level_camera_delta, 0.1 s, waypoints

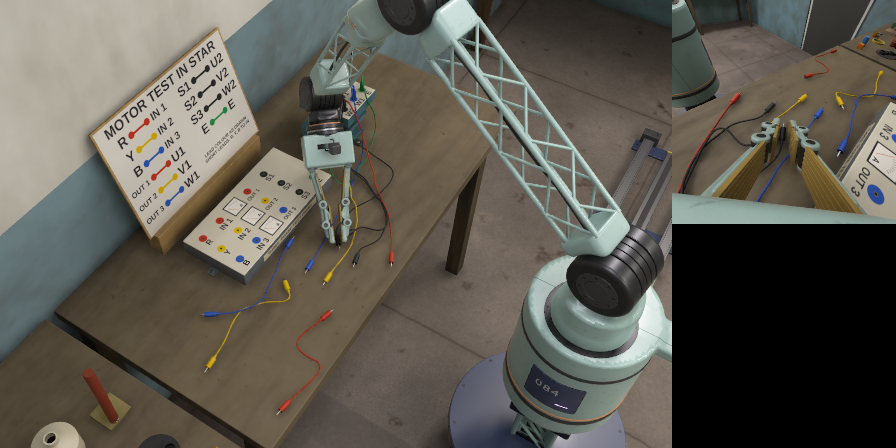R -6 1451 1119, 11 68 -73, -99 0 -15, 16. Base. Camera 2281, 0 78 62, 100 1 0

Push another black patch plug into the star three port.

R498502513500500499499 B500500500
